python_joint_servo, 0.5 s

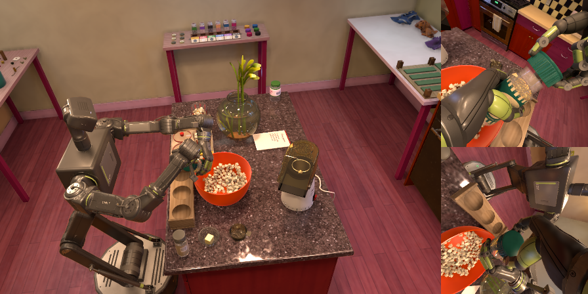R joints 102 28 -62 63 127 -113 -139, 494 -111 1258, 30 63 -72, -94 5 -34, 57, tips 15 10 124, 24 82 125, 6 82 125, -10 43 56, -22 41 51. L joints 81 11 -49 64 100 -86 30, 506 -61 1171, -63 -45 -63, -70 67 23, 41, tips 16 -17 123, 20 -75 125, 4 -71 126, -13 -74 122, -28 -81 109. Torso joints 451. Base. Camera 699 -1150 2267, -5 75 -66, 100 0 -7
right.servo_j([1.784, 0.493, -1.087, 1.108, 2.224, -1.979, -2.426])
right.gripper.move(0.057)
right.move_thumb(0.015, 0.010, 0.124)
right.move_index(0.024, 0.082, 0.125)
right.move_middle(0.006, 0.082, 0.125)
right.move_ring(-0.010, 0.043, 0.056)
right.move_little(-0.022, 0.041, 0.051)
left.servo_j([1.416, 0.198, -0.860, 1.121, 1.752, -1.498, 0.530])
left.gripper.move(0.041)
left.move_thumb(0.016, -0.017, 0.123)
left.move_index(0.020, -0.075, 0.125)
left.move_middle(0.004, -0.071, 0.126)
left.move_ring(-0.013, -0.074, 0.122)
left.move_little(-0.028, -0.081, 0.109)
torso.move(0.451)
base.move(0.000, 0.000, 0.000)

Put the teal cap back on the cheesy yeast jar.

right.servo_j([1.763, 0.479, -1.090, 1.115, 2.207, -1.955, -2.432])
right.gripper.move(0.042)
right.move_thumb(0.018, 0.043, 0.117)
right.move_index(0.022, 0.067, 0.123)
right.move_middle(0.006, 0.065, 0.121)
right.move_ring(-0.011, 0.042, 0.056)
right.move_little(-0.021, 0.041, 0.051)
left.servo_j([1.419, 0.197, -0.856, 1.100, 1.754, -1.504, 0.498])
left.gripper.move(0.026)
left.move_thumb(0.017, -0.043, 0.118)
left.move_index(0.020, -0.059, 0.122)
left.move_middle(0.004, -0.063, 0.123)
left.move_ring(-0.013, -0.070, 0.121)
